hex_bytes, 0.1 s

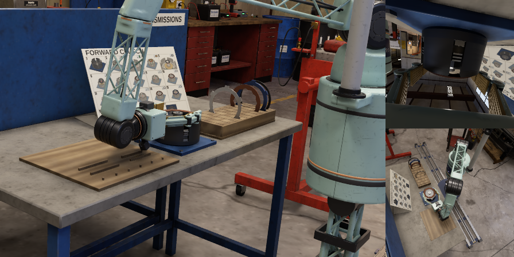R -12 436 1773, 52 0 85, -85 0 52, 137. Camera 535, 2 27 96, 100 -8 0

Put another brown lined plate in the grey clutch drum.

80080180080080080028D
